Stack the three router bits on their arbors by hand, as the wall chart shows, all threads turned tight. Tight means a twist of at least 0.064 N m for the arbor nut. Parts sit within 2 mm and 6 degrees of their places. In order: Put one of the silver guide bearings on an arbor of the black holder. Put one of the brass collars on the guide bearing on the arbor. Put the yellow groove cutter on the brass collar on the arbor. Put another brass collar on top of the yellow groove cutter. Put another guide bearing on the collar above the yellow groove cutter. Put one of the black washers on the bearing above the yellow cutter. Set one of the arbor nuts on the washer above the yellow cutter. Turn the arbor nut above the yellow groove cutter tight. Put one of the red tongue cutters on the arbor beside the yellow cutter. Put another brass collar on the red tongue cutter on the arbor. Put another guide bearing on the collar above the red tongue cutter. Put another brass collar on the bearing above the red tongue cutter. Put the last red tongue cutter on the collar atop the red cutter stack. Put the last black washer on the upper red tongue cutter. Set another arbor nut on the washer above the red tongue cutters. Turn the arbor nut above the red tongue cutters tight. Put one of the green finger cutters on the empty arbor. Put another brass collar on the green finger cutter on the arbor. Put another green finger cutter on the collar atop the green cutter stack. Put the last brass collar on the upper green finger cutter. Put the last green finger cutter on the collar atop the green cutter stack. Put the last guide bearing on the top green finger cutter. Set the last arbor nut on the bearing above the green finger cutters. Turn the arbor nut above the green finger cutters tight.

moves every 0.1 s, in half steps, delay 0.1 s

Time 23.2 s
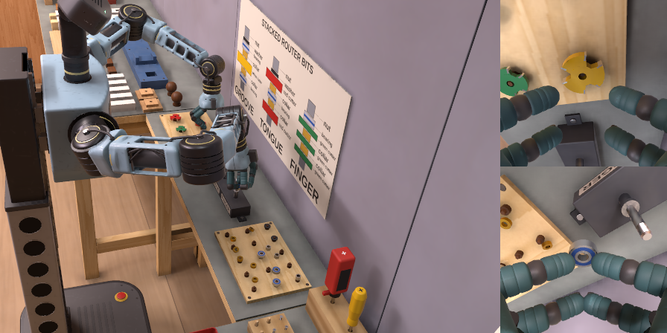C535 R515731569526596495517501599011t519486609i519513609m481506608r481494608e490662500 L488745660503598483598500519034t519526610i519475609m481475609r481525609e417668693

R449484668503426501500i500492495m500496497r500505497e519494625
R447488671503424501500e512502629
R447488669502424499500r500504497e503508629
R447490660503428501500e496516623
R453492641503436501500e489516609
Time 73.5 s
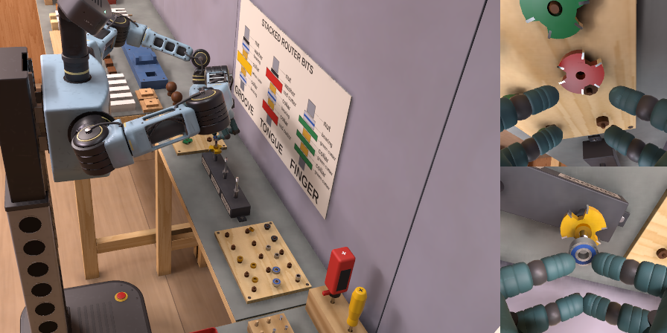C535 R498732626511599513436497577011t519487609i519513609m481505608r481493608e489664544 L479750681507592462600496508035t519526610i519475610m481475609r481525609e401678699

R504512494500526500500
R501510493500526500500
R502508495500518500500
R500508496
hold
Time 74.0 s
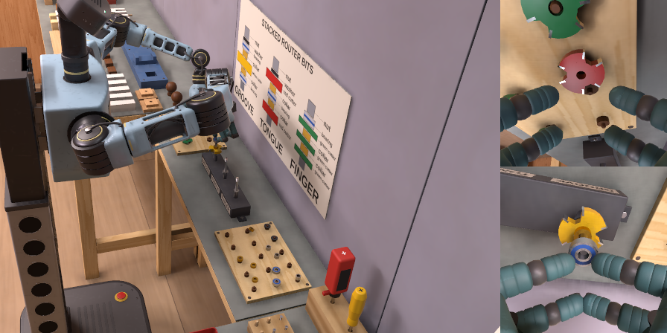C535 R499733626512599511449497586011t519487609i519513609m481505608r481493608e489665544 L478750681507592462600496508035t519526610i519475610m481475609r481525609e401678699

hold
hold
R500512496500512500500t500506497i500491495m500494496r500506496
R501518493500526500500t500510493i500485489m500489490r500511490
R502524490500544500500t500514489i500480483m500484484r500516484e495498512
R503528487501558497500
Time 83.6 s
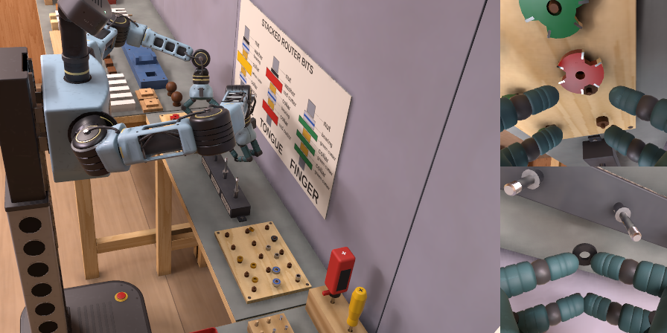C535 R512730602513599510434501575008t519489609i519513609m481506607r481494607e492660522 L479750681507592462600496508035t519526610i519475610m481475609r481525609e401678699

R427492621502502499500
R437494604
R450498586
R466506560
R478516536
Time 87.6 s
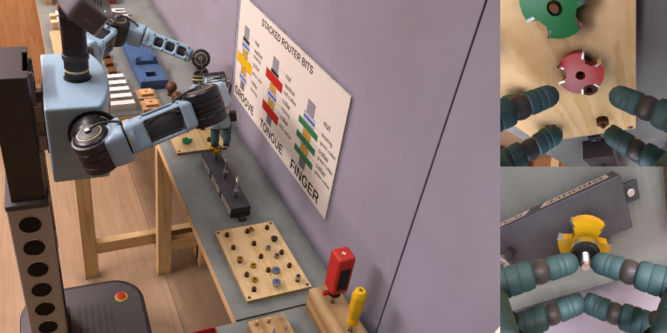C535 R499737622516599501503498600008t519489609i519513609m481506608r481494607e486662548 L479750681507592462600496508035t519526610i519475610m481475609r481525609e401678699

R498496496t500498500i500502500m500502500r500498500
R499492498t500495500i500505500m500504500r500496500
R499480498i500505500m500505500r500496500
R500466496i500501500m500508501r500493501
R503456487
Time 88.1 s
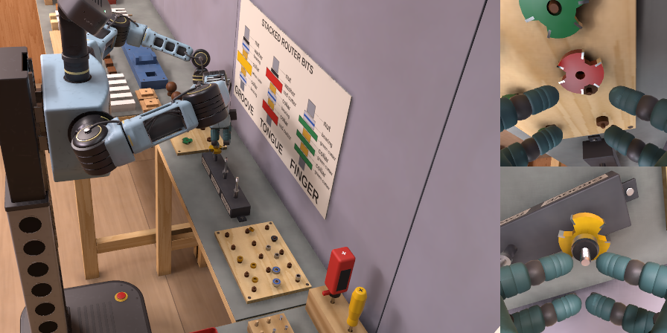C535 R499734622516599501503498600017t519484609i519517609m481511608r481489608e486661547 L479750681507592462600496508035t519526610i519475610m481475609r481525609e401678699

R509456473499498498500
R519470450499494498500e508476455
R530486424500492500500m500501500r500499500e516480431
R544498397500490500500r500499500
R553504376500488500500
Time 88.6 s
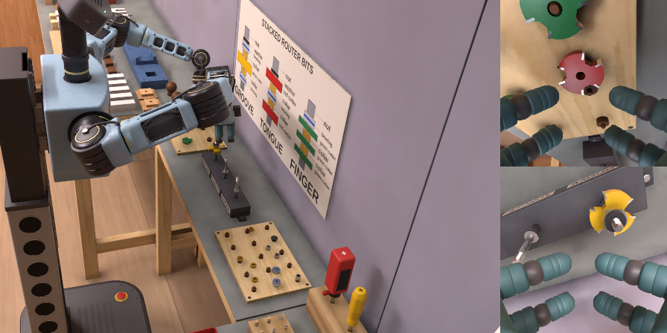C535 R504729611517599502499498600016t519484609i519516609m481516609r481485609e489656535 L479750682507592462600496508035t519526610i519475610m481475609r481525609e401678699

R559506362497486499500e516500375
R562508353498486501500e507504370
R563508351498484501500e498508369
R562510349497484499500e488514371
R562520349497484499500e481524379
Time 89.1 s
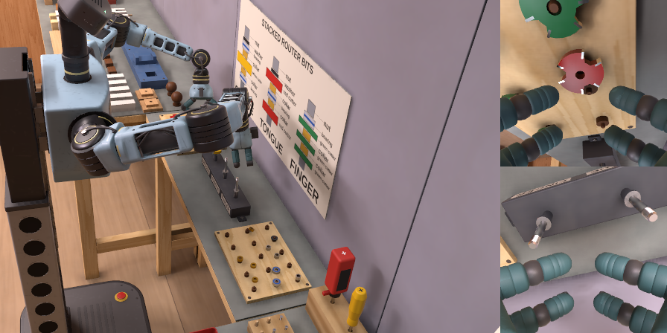C535 R518730581517598504487498599016t519484609i519516609m481516609r481484609e490657507 L479750681507592462600496508035t519526610i519475610m481475609r481525609e401678699

R561532352497486499500e476532388
R561546356497486499500e473538399
R559554357497486499500e470540412
R557560362497486499500
R556558368497488499500e468552429
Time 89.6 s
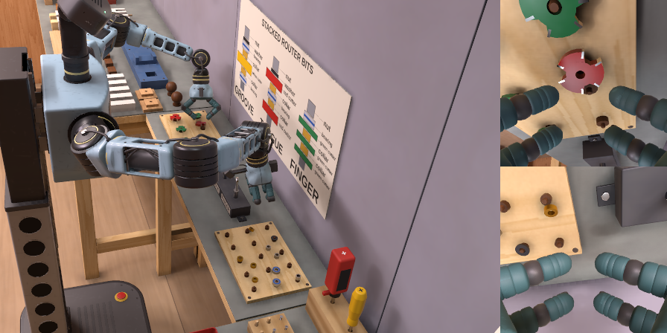C535 R531740551517598505476499597016t519484609i519516609m481516609r481484609e484665484 L479750681507592462600496508035t519526610i519475610m481475609r481525609e401678699

R550554382497488499500e473552444
R542548398497490499500e480542461
R529542425
R517538451497496499500
R508524476
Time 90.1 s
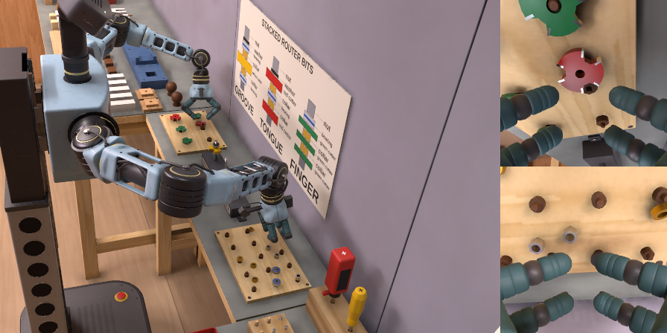C535 R539750531516599506470499595016t519484609i519516609m481516609r481484609e479673475 L479750681507592462600496508035t519526610i519475610m481475609r481525609e401678699

hold
R501502497
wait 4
R498498501
R496498502
hold
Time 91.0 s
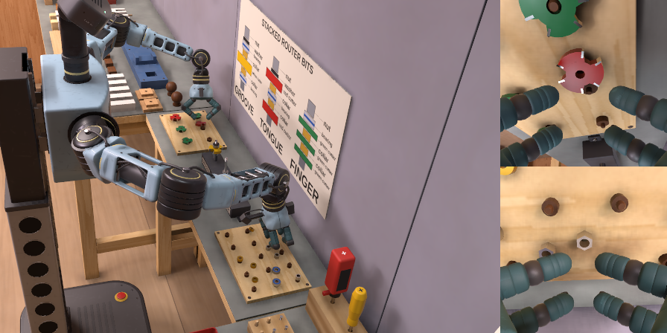C535 R540752530516599505470500595016t519484609i519516609m481516609r481484609e479673475 L479750681507592462600496508035t519526610i519475610m481475609r481525609e401678699

R498498501
hold
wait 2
R499512498
R499524498
R499530498
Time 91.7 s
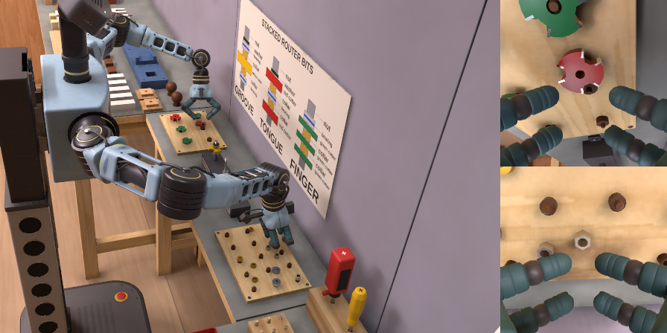C535 R540753530516599505470500595016t519484609i519516609m481516609r481484609e480674476 L479750681507592462600496508035t519526610i519475610m481475609r481525609e401678699

R499524498
R498514501
hold
hold
hold
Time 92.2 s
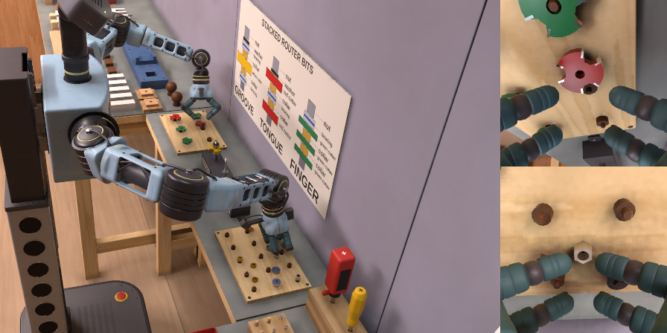C535 R540757530516599505470500595016t519484609i519516609m481516609r481484609e481675477 L479750681507592462600496508035t519526610i519475610m481475609r481525609e401678699

Rt500505500i500495500m500495500r500505500
hold
Rt500505500i500495500m500495500
Rt500505500i500495500m500495500r500505500
Rt500505500i500495500m500495500r500505500
Rt500501500i500495500m500495500r500505500
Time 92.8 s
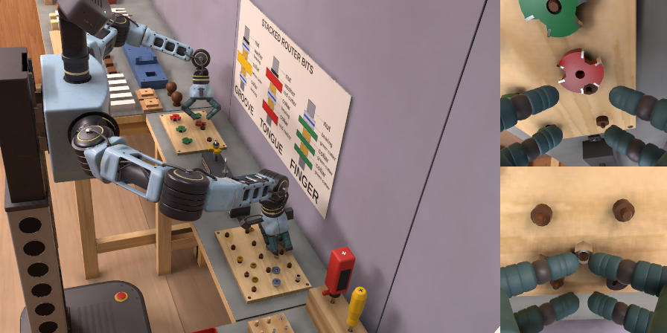C535 R540757530516599505470500595003t519491609i519510609m481510609r481490609e481675477 L479750681507592462600496508035t519526610i519475610m481475609r481525609e401678699

Rt500499499i500500499m500495500r500505500
Rt500502498i500498498m500499499r500501499
Rt500505497i500496496m500498497r500502497
hold
Rt500504498i500495497
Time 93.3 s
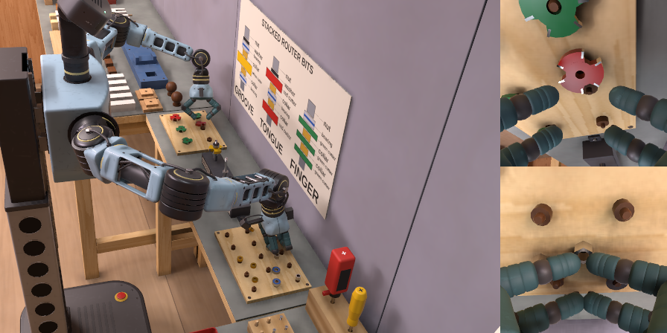C535 R540757530516599505470500595003t519491609i519510609m481506608r481493608e481675477 L479750681507592462600496508035t519526610i519475610m481475609r481525609e401678699

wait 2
R497492499
R496482505502498499500
R489466519502488499500
R481456541500474500500
R469446570500456500500e513478520
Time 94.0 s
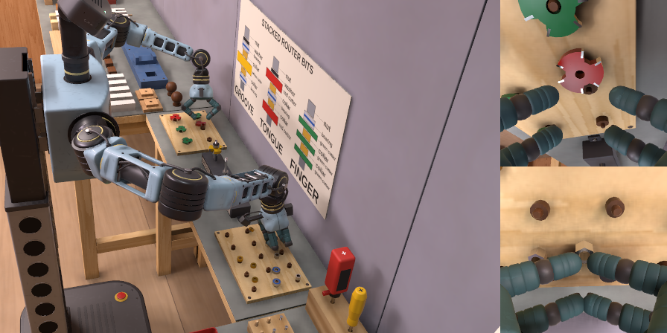C535 R539752533516598506464500593003t519491609i519510610m481506608r481493607e480674476 L479750681507592462600496508035t519526610i519475610m481475609r481525609e401678699

R456442597500440500500e517470529
R442438620500426500500
R435434632500416500500
R430430639500412500500
R427430641500410500500e534470575
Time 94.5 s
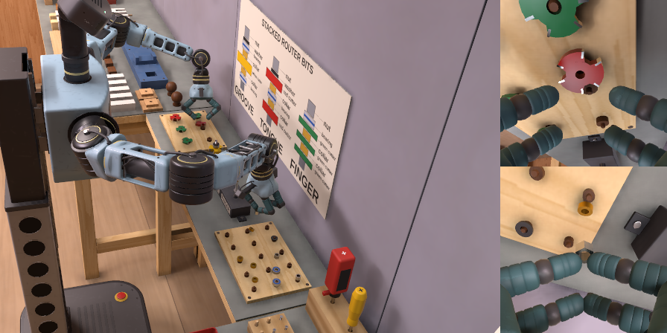C535 R527739558511599513421501562003t519491609i519510610m481506608r481493607e485668485 L479750681507592462600496508035t519526610i519475610m481475609r481525609e401678699

R424436640501408502500e533470586
R424446640501408502500e532474596
R422464641501404502500e531486608
R418478643503402501500e528498620
R417488644503400501500e522508626
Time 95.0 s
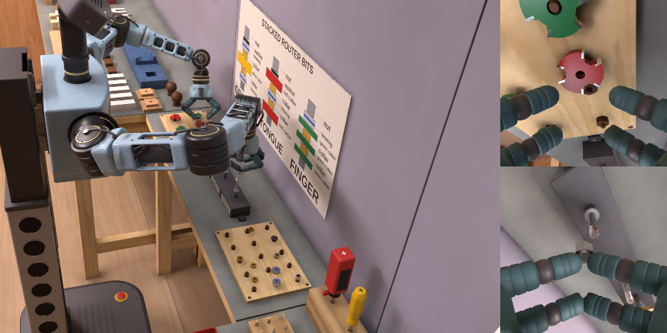C535 R511729589500599516400500497003t519491609i519510610m481506608r481493607e492663506 L479750681507592462600496508035t519526610i519475610m481475609r481525609e401678699

R416490642503400501500e513514635
R419492636503402501500e502518636
R424492627503408501500e491518635
R435496610503418501500
R447498590503432501500
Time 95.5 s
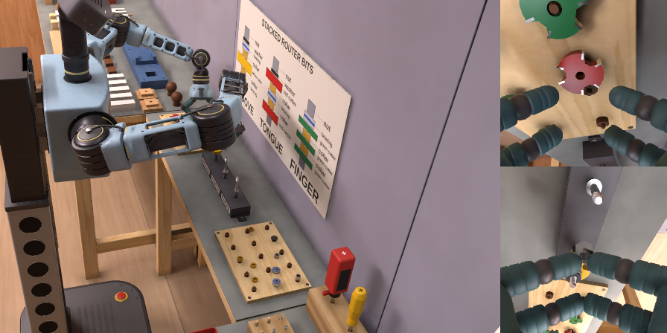C535 R494727617488599512426499433003t519491609i519510610m481506608r481493607e492666534 L479750682507592462600496508035t519526610i519475610m481475609r481525609e401678699

R464508561503452501500
R476518537502470499500
R489516517502486499500
R494510505
hold
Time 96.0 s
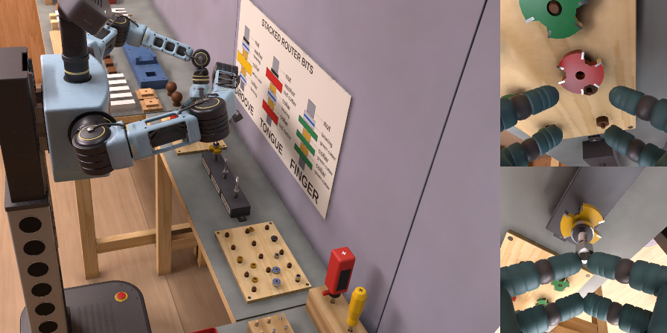C535 R489729626486599509443499418003t519491609i519510610m481506608r481493607e490669545 L479750681507592462600496508035t519526610i519475610m481475609r481525609e401678699

R499500498502500499500
R499498498
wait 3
R499498494
hold
hold
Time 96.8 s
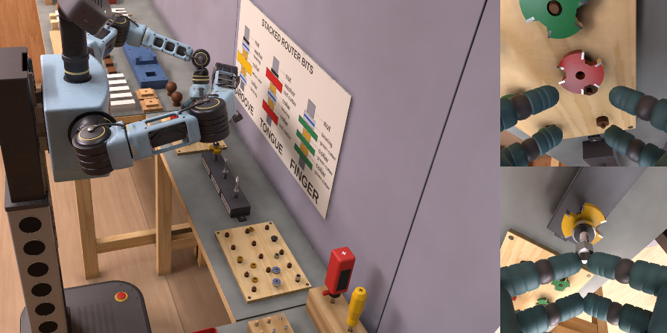C535 R489729626486599510443500418003t519491609i519510610m481506608r481493607e490669544 L479750682507592462600496508035t519526610i519475610m481475609r481525609e401678699

hold
hold
R499504498496500502500
R499508498494500505500
R499514498
R499516498
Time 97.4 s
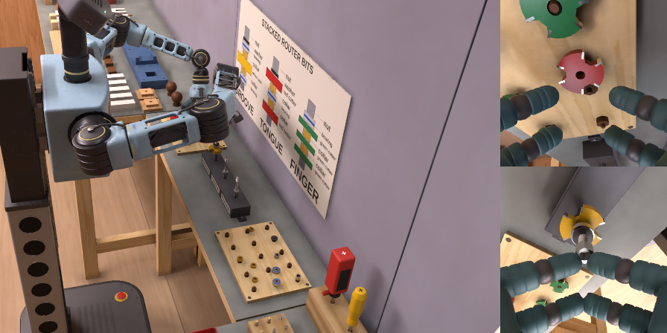C535 R489731626484598507443497418003t519491609i519510610m481506608r481493607e489670546 L479750681507592462600496508035t519526610i519475610m481475609r481525609e401678699

R499516498
R498512496
R498508496
hold
R498502496
hold
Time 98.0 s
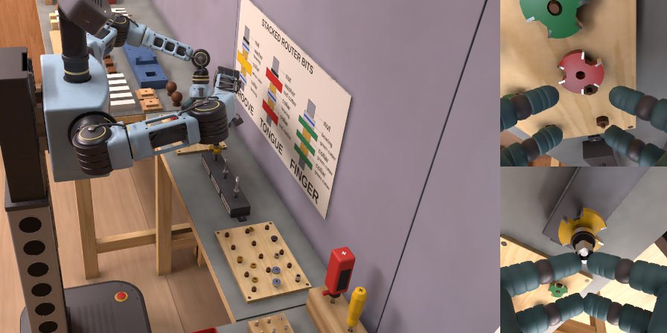C535 R489733626484598507443497418003t519491609i519510610m481506608r481493607e489672546 L479750681507592462600496508035t519526610i519475610m481475609r481525609e401678699

hold
R502502499499524498500e498492501
R505502502498550496500
R512502505497590495500
R517502507495620494500t500503499i500494496e495476503
R521504502493640495500e491470509
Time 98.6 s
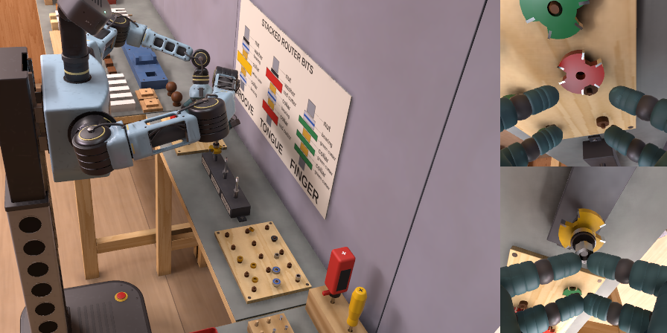C535 R491733627489599510420497441003t519491609i519510610m481506608r481493607e489669546 L479750682507592462600496508035t519526610i519475610m481475609r481525609e401678699

R522504500491646496500e487468514
R524502494492648497500e486472516
R521502489491648500500e485476519
R519502484492650502500e486480516
R517504480493650504500e488484515
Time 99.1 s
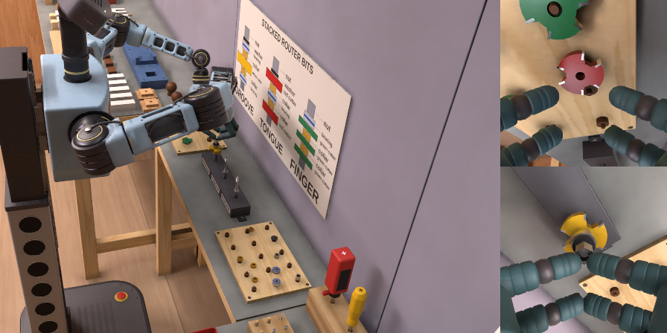C535 R496733628502600508409498542003t519491610i519510609m481506608r481493607e486662549 L479750682507592462600496508035t519526610i519475610m481475609r481525609e401678699

R512504476494648505500e490486512
R507502474495648507500e491486509
R502502474496648506500e493484504
R497502472498648505500e495480498
R492502475499648503500e492474493
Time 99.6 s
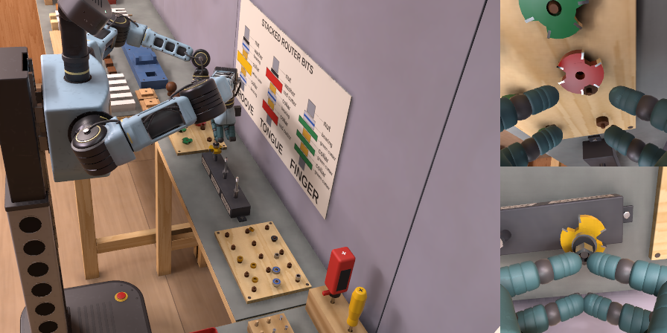C535 R499734623501600501496499600003t519491610i519510609m481506608r481493607e484658549 L479750681507592462600496508035t519526610i519475610m481475609r481525609e401678699

R487502475499650503500e489470497
R483502480500648500500e486468498
R480500483500648500500e483466502
R477500487500648500500e487474500
R476500492500648500500e488480504
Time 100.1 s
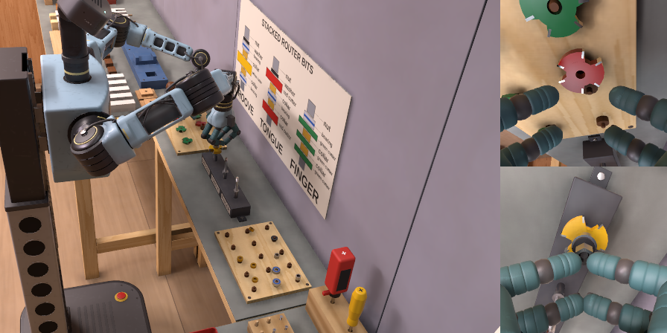C535 R496734619500600500587500549003t519491610i519510609m481506608r481493607e482651548 L479750681507592462600496508035t519526610i519475610m481475609r481525609e401678699

R476500497500648500500e495492503
R476500501500648500500e493494508
R477500507500648500500e492498511
R480500510500644500500e491500514
R486500512500622500500e496506513
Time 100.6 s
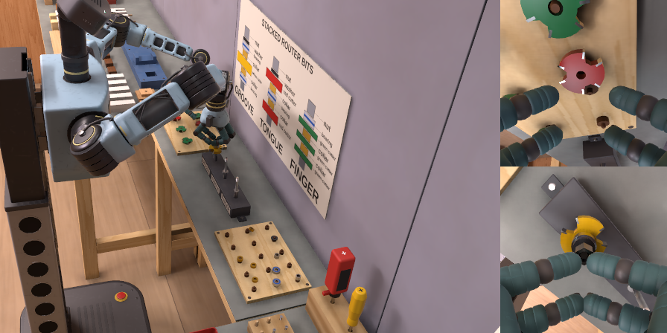C535 R491734619500600500584500445003t519491610i519510609m481506608r481493607e480649549 L478750681507592462600496508035t519526610i519475610m481475609r481525609e401678699

R491500509500594500500
R496500505500556500500
R498500501500528500500
hold
hold
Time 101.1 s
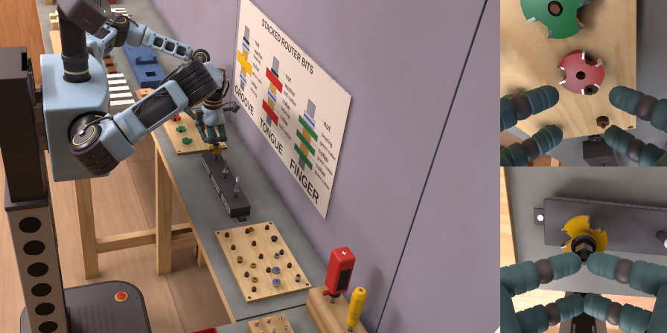C535 R489734621500600500543500410003t519491610i519510610m481506608r481493607e479649551 L478750682507592462600496508035t519526610i519475610m481475609r481525609e401678699

hold
R500500496500496500500t500502499i500496497r500501499
R502500495500490500500t500501500i500498499m500499500r500501500
R503500492500476500500t500499500i500501500m500501500r500499500
R504500491500458500500t500497500i500504500m500504500r500497500
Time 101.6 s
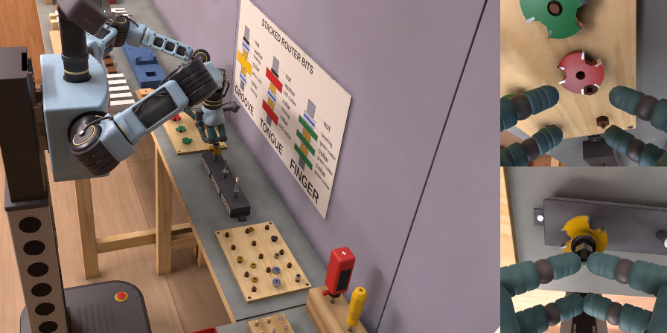C535 R490734621500600500548499412003t519491610i519510610m481507608r481493608e479649550 L479750682507592462600496508035t519526610i519475610m481475609r481525609e401678699

R509502486500420500500t500494500i500506500m500506500r500495500
R512500485501386502500i500504500m500506501r500494501e522524482
R517500485501364502500t500497499m500505501e525528478
R519498488500354500500r500497501e523530484
R521498493500352500500e521534489
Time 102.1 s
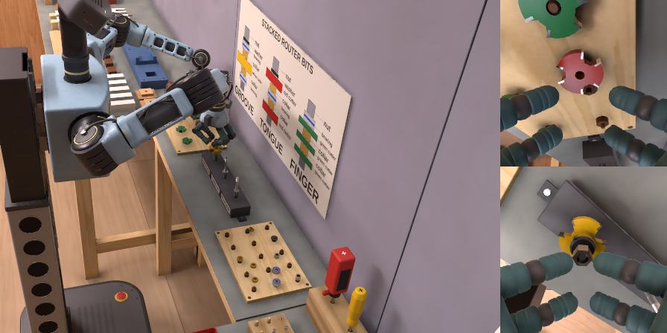C535 R493734618500600500596500472013t519485609i519515610m481513609r481487609e484654546 L479750681507592462600496508035t519526610i519475610m481475609r481525609e401678699

R521498498500352500500e518536495
R520500503500352500500r500499500e513536500
R520500508500352500500e511536503
R517500511500352500500e507534510
R513498516500352500500e504532516
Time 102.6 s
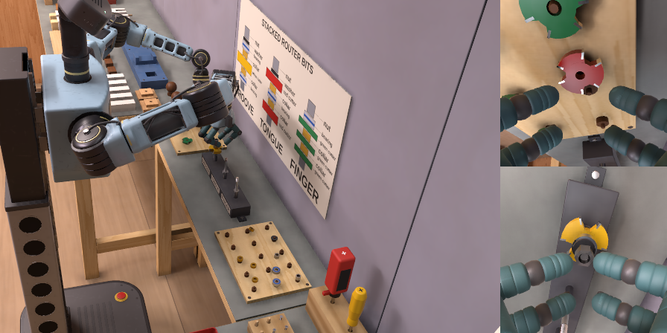C535 R497734619500600500569500573013t519485609i519515610m481514609r481486609e487661546 L479750681507592462600496508035t519526610i519475610m481475609r481525609e401678699

R507500519500350500500e499530521
R504500521500350500500e498530521
R499500521502352499500e498526521
R493498522502352499500e497524520
R487500518502352499500e496520518
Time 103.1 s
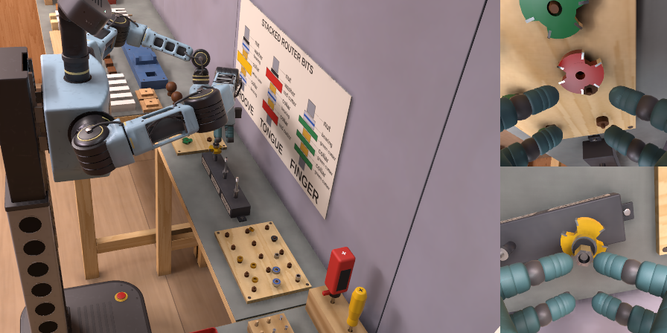C535 R498734624500600500466500594013t519485609i519515610m481514609r481486609e487666549 L479750682507592462600496508035t519526610i519475610m481475609r481525609e401678699

R483498515500352500500e494518519
R481500512500352500500e496516513
R478498509500350500500e497514511
R477498503500350500500e499512503
R474498498500352500500e502512499
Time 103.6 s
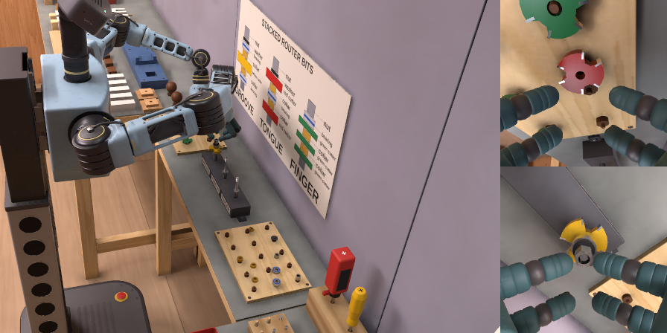C535 R494734627500600500401500512013t519485609i519515610m481514609r481486609e486669552 L479750682507592462600496508035t519526610i519475610m481475609r481525609e401678699

R476500492500352500500e504510491
R476500488500356500500e506508490
R482500487500376500500e505506493
R486498487500406500500
R494498492500444500500
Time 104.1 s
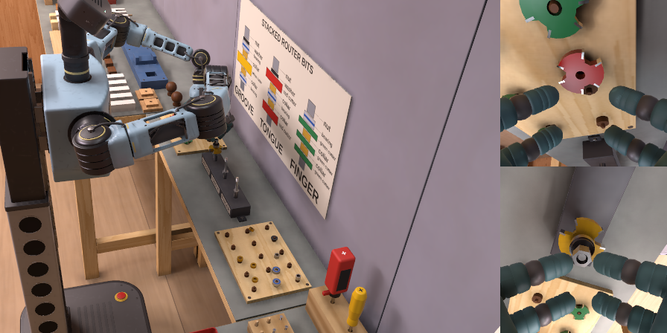C535 R490734626500600500434500425013t519485609i519515610m481514609r481486609e487671550 L479750681507592462600496508035t519526610i519475610m481475609r481525609e401678699

hold
R498500496
hold
hold
Rt500505500i500494499m500495500r500505500
R499498498502502499500
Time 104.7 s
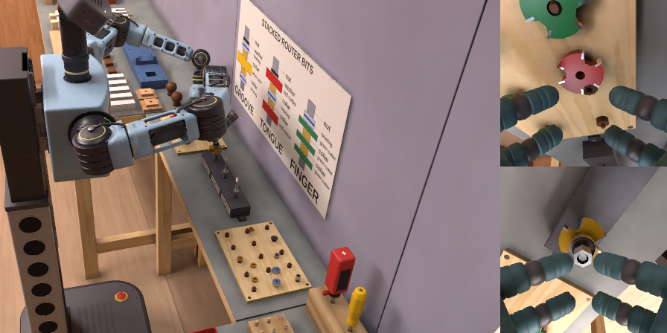C535 R490734625500600500443500418012t519486609i519514609m481514609r481486609e488671549 L479750681507592462600496508035t519526610i519475610m481475609r481525609e401678699

R499498498502506499500t500505500m500495500
R500498500500512500500t500505500i500495500m500495500r500505500
R500500500500526500500t500505500i500495500m500495500r500505500
R504500503500544500500t500500499i500501500m500495500r500505500
R506502504500572500500t500502498i500498498m500499499r500501499e494498510
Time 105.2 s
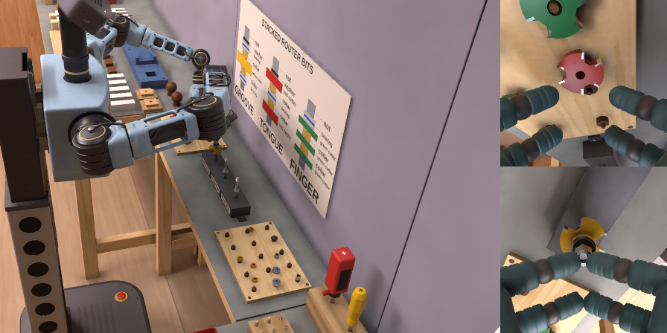C535 R491734626500600500433500426003t519490610i519510610m481506609r481493609e488671550 L479750681507592462600496508035t519526610i519475610m481475609r481525609e401678699

R512502505500598500500t500504497i500495496m500497497r500503497
R516500505500620500500t500506496i500492494m500494494r500505494
R520500503502632499500i500491494r500506495e494496510
R520500499502636499500e495492507
R520500494502638499500e497490499
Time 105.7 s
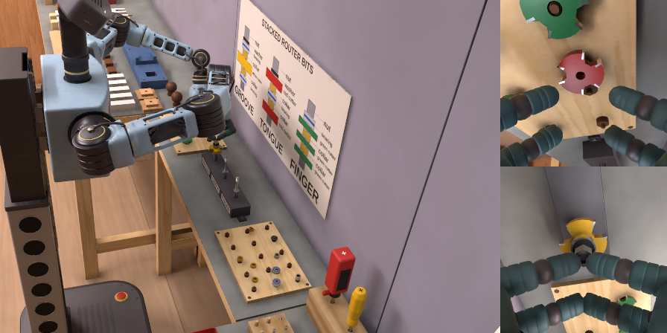C535 R494734627500600500400500501003t519490609i519510609m481505607r481494607e486670552 L479750681507592462600496508035t519526610i519475610m481475609r481525609e401678699

R520500490500638500500e498492501
R518500486500638500500e500492496
R515500481500638500500e502488495
R511500478502638499500e504486487
R508500476502638499500e505484484
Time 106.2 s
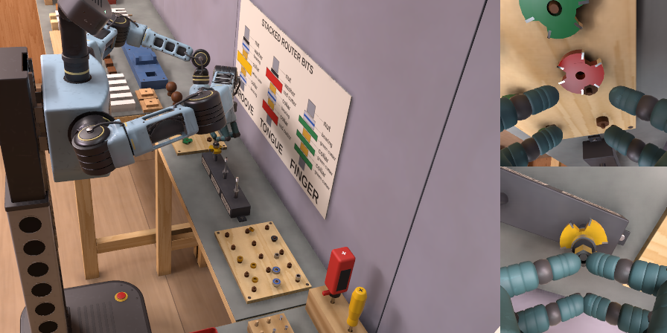C535 R498734625500600500449500586003t519490609i519510609m481505607r481494607e487667550 L479750682507592462600496508035t519526610i519475610m481475609r481525609e401678699

R505500475502638499500e505484484
R500500473500638500500e503482485
R496500475500638500500e502480486
R490500476500638500500e499478489
R486500478500638500500e497476490
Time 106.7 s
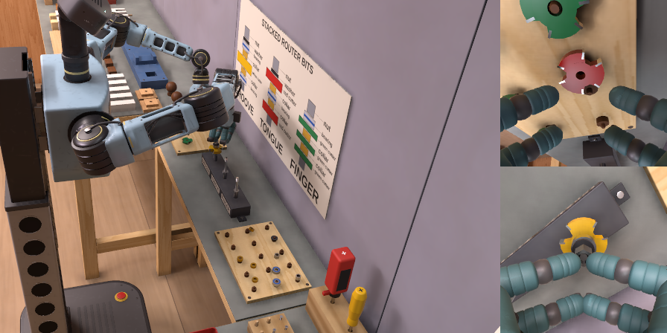C535 R498734621500600500547500588003t519491609i519510609m481505607r481494607e487662546 L479750682507592462600496508035t519526610i519475610m481475609r481525609e401678699

R484500481500638500500e493472495
R480500483500638500500
R478500489500638500500
R478500491500638500500e486474507
R476500497501638502500e482472514
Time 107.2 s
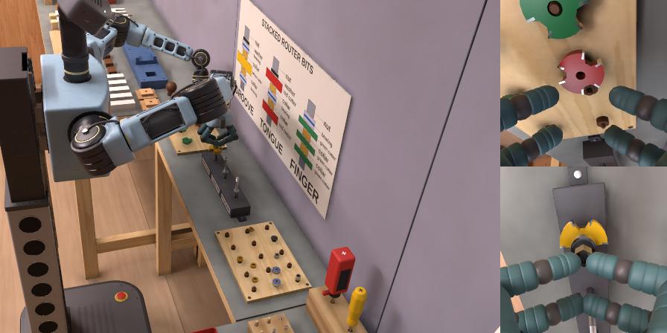C535 R494734618501600500600499496003t519490609i519510609m481505607r481494607e486656545 L479750682507592462600496508035t519526610i519475610m481475609r481525609e401678699

R476500501500638500500e479474520
R478500505500638500500e478476523
R481500507500632500500e476480528
R484500508501612502500e479484524
R489500505501584502500
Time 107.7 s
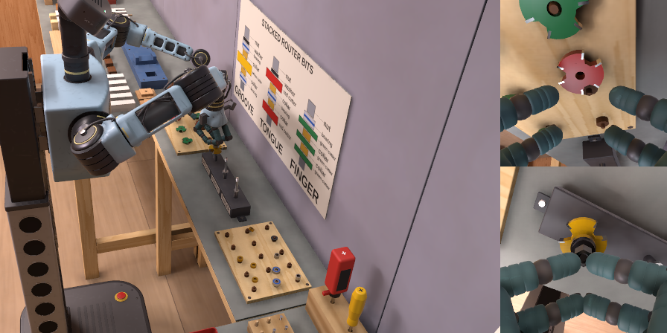C535 R490734620500600500561500420003t519490609i519510609m481505607r481494607e481650549 L479750682507592462600496508035t519526610i519475610m481475609r481525609e401678699

R493500504500550500500
R496500500500522500500
R496500497
hold
hold
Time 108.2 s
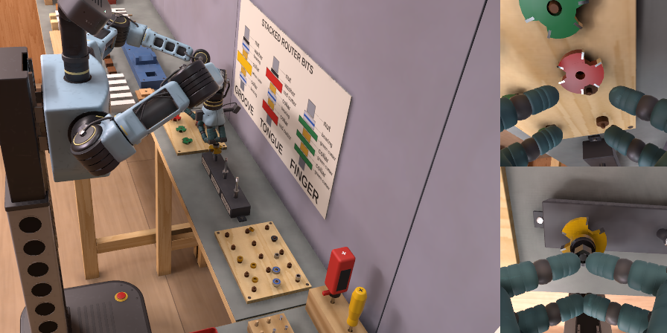C535 R490734621500600500541500409003t519490609i519509609m481505607r481494607e479650550 L479750682507592462600496508035t519526610i519475610m481475609r481525609e401678699

R497500495500496500500t500503498i500495497m500497498r500503498
R497500495500490500500t500499500i500500501m500499500r500499500
R498500492500476500500t500498500i500502500m500502500r500498500
R502500490500456500500t500496500i500505500m500504500r500496500
R507500487500420500500t500495500i500506500m500505500r500496500
R513500486500386500500i500504500m500505500r500496500e521522480
